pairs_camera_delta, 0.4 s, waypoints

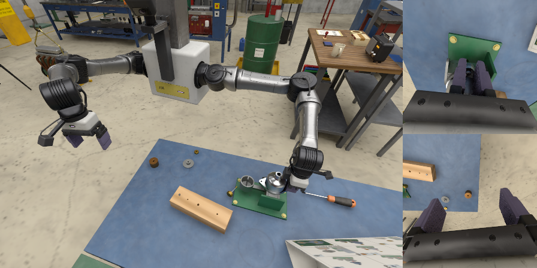R -353 27 602, 7 76 64, -98 -5 17, 94. L 355 207 739, 2 72 69, -30 66 -68, 16. Base. Camera 787, -2 -72 -69

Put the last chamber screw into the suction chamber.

R: position x=+0 y=+0 z=+0 | L: position x=-1 y=-9 z=-9 rotation rx=-0.1 ry=+0.0 rz=+0.0 grip=+2 | base forward=+0 left=+0 turn_left=+0.0
